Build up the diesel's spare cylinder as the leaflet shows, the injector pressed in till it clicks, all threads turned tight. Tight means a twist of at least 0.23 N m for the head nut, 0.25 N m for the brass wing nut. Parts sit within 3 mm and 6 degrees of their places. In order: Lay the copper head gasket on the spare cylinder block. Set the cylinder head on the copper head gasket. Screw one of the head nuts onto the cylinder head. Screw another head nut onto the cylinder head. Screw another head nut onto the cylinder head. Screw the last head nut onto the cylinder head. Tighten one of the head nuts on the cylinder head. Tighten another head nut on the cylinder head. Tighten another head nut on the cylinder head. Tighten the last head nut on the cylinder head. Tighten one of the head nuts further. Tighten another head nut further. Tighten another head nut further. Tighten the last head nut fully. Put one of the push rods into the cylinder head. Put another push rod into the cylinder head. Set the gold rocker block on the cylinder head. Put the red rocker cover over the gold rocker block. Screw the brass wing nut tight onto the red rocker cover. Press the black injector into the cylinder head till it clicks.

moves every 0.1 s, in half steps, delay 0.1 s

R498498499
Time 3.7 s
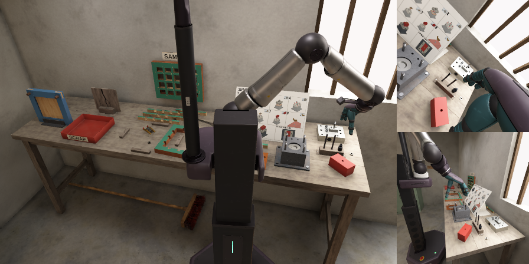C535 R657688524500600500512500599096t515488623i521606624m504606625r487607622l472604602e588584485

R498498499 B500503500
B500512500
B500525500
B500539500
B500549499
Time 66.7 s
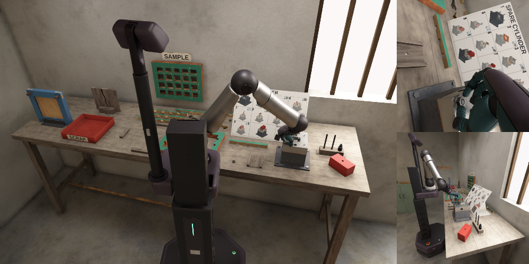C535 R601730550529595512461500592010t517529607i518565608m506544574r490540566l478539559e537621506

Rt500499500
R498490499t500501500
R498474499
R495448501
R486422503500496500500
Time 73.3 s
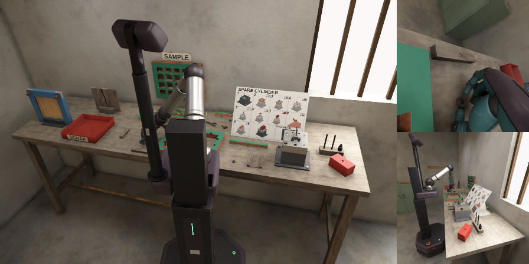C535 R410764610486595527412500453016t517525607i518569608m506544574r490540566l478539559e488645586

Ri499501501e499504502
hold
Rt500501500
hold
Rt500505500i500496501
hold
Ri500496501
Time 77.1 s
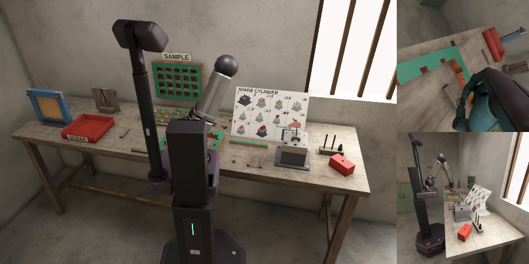C535 R469743599500595531400500502006t518530607i519558608m507544566r490542558l478541553e524620545

R636478471500534500500i500496498e489468412
R634478470500534500500e482472424
R636478471501534498500e479476434
R636478471499534497500m500500499
R636478471498534499500
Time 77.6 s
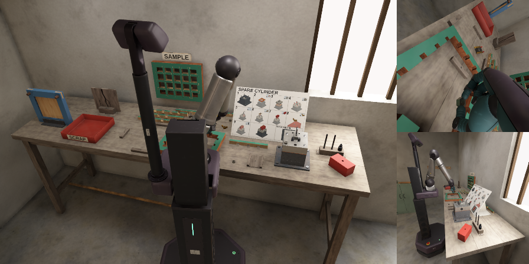C535 R498739593508595530404499528006t518530607i518558608m507545565r490542558l478541552e524614526

R633478472498534499500m500500501
R633478472500534500500t499500499r500500501l501500501
R634478470500534500500m500499502r500500502l501499501
R636478471500536500500m500499502l501499502
R636478471500536500500
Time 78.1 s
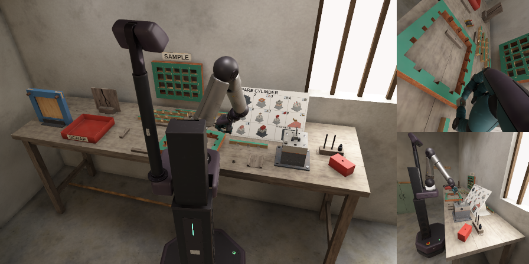C535 R527734587515595527414499551006t517529606i518557608m507544566r490542559l479541553e521612518

R635478473499536497500
R635478473499534497500
R633478472498534499500
R633478472500534500500
R633478472500534500500
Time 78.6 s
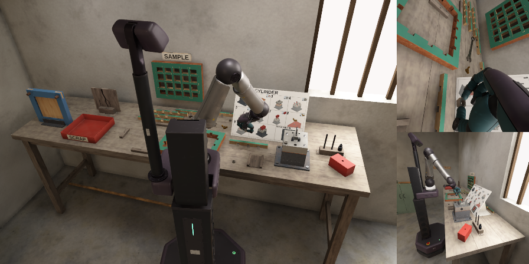C535 R557729581522595522430500572006t517529606i518557608m507544567r490542560l479540554e524613514

R635478473501536498500
R635478473501536498500
R635478473500534500500
R633478472500534500500
R630480473498534499500
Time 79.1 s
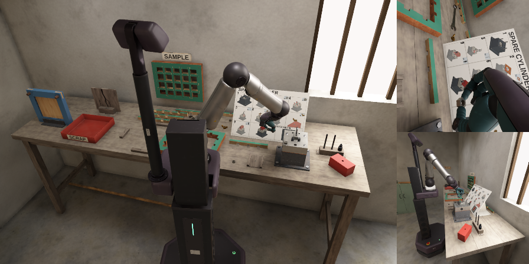C535 R586725575526595515451499587006t517529606i518557608m507544567r490542560l479540554e531617513

R609494477499530497500
R574516486499520497500
R539526493r500499501
R514520497t500502500i501496498r500499500
R504508498501502498500t500501500i501497498
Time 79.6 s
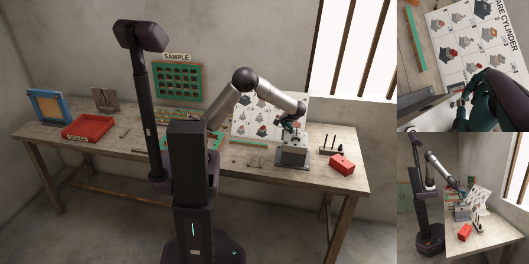C535 R607725571529595510468500595006t517529606i518557608m507544567r490542560l479540554e539623514

hold
hold
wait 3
R496498500
R495498501
hold
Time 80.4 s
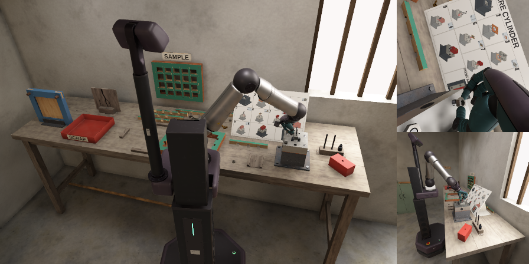C535 R608727571530595510469500595006t517529607i519557608m507544567r490541560l479540554e540623513

hold
hold
R499506502
R499512502499500502500
R499516502
R499512502
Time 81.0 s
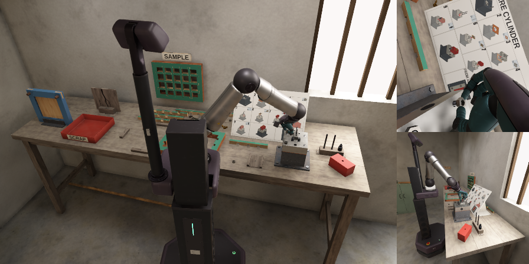C535 R608728571529595510469500595006t517529607i519557608m507544567r490541560l479540554e540624514

R498508499500508500500
R498502499501518498500
R498500499500530500500
R498500499500538500500
R499500497500542500500
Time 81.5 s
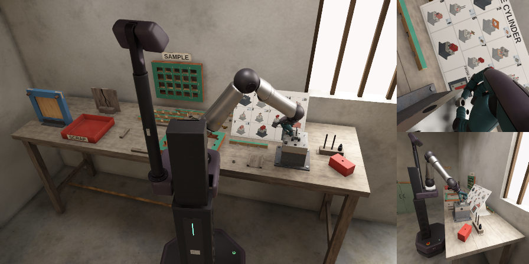C535 R608729571530595507477500597006t517529607i519557607m507544567r490541560l479540554e540623514

R499500497498544499500
R499500497498544499500
R499500497498546499500
R499500497500546500500
R499500497501542498500t501502499
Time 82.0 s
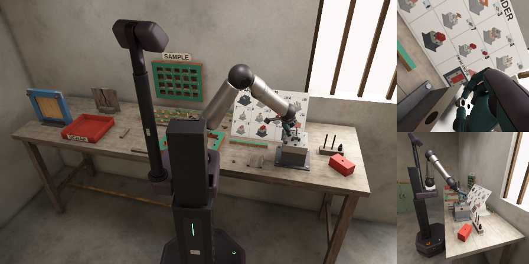C535 R608729571530595497509501600006t517529607i519558607m507544567r490541560l479540554e535620516

R498500499501530498500i500495498m500500499r499501499l500500499
R498500499t501503498l500501499
Rm500501498r500501498l500501498
hold
hold
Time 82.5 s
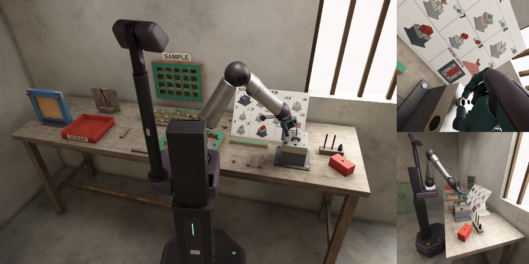C535 R608729570530595491529500596006t517530607i518558608m507544566r490542559l478541553e532618518

R497500498t500501500i500497499
R493498496t499500500i500499500m500499501r500500501l500500501
R476500502t500498500i500502500
R463500504t500497500
R478498487i500501499
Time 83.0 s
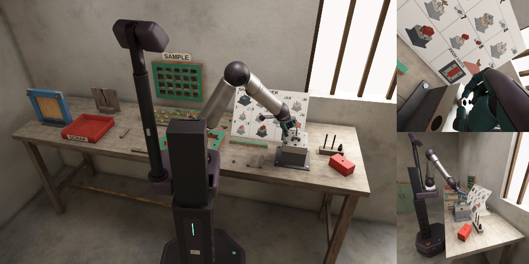C535 R606729570529595491529500596008t517529607i518560608m507544566r490542559l478541553e531617518

R511496469t500502500i499503500m500500501
R546498474m500500504r500500502l501498503
R562498493m500500505r499500503
R548498513i499501501r500500502
R497502536r500500502l500500501
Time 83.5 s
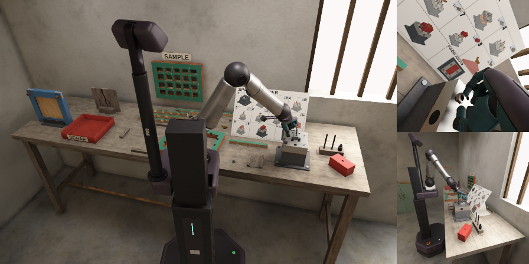C535 R611729568530595491529500596009t517530607i517564608m507543571r490542561l479539556e532618517

R453498528m500500502r500500502l500500502e477488512
R439496505e469480493
R458498480r500500502l500500502
R503498464t503503498r500499501
R543500470t501501499m500500501r500499501
